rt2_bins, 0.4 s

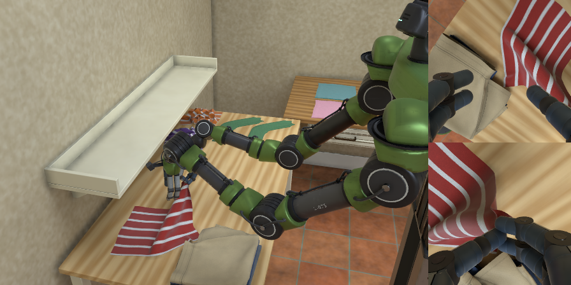R 746 -264 192, 14 0 -99, -58 -81 -8, 0, tips 0 -2 141, 12 4 143, -12 3 143. L 723 -33 322, 14 0 -99, 56 -83 8, 55, tips 0 37 146, 12 -35 147, -12 -35 147. Base. Camera 255 1016 1182, 24 -83 -51, -96 -26 -2

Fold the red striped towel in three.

0 129 128 100 128 128 128 254 128 128 128 128 128 128 128 128 128 129 128 100 128 128 128 144 128 128 128 128 128 128 128 128 128 128 128 128
